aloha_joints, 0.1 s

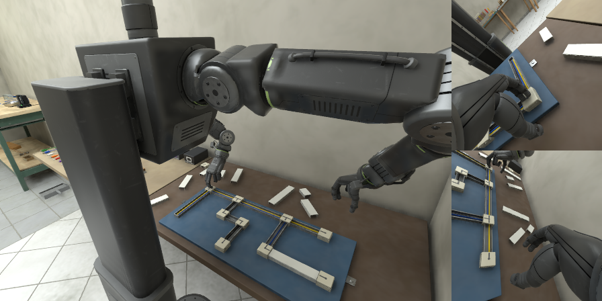R joints 16 91 -58 105 128 -25 -73, 358 -398 139, 0 0 -100, 64 77 0, 50, tips 13 8 104, 20 71 105, 5 71 106, -8 34 56, -18 33 50. L joints 67 22 -116 77 106 -71 -130, 369 116 32, 5 1 -100, 100 1 5, 52, tips 12 -6 104, 20 -71 106, 5 -71 105, -8 -34 55, -18 -33 50. Torso joints 875. Base. Camera -282 -465 580, 72 56 -42, 60 -80 -5
[1.173, 0.380, -2.033, 1.335, 1.853, -1.240, -2.265, 0.64, 0.012, -0.006, 0.104, 0.020, -0.071, 0.106, 0.005, -0.071, 0.105, -0.008, -0.034, 0.055, -0.018, -0.033, 0.050, 0.286, 1.594, -1.017, 1.826, 2.238, -0.436, -1.280, 0.62, 0.013, 0.008, 0.104, 0.020, 0.071, 0.105, 0.005, 0.071, 0.106, -0.008, 0.034, 0.056, -0.018, 0.033, 0.050, 0.875, 0.000, 0.000, 0.000]

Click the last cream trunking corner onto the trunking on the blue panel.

[1.197, 0.477, -2.009, 1.449, 1.835, -1.153, -2.113, 0.77, 0.012, -0.004, 0.104, 0.019, -0.079, 0.106, 0.005, -0.079, 0.107, -0.008, -0.034, 0.055, -0.018, -0.033, 0.050, 0.285, 1.603, -1.019, 1.835, 2.246, -0.431, -1.287, 0.62, 0.013, 0.008, 0.104, 0.020, 0.071, 0.105, 0.005, 0.072, 0.106, -0.008, 0.034, 0.056, -0.018, 0.033, 0.050, 0.875, 0.000, 0.000, 0.000]
